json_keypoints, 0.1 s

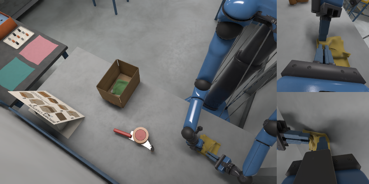R 516 -17 24, 0 55 -84, 9 -83 -55, 0. L 524 43 39, -21 -82 -52, -98 20 9, 8. Base. Camera 826 -233 1239, -35 -26 -90, -51 86 -5
{"right": {"points": [516.5, -83.4, 123.8, 515.0, -9.2, 29.0, 516.8, -25.8, 18.0]}, "left": {"points": [549.5, 142.5, 101.4, 510.2, 46.3, 39.7, 537.6, 40.7, 37.3]}, "base": [0.0, 0.0, 0.000]}

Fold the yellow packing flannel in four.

{"right": {"points": [517.1, -82.4, 122.5, 515.7, -8.2, 27.7, 517.5, -24.9, 16.7]}, "left": {"points": [549.5, 142.5, 101.4, 512.1, 45.9, 39.6, 535.7, 41.2, 37.5]}, "base": [0.0, -0.1, 0.000]}
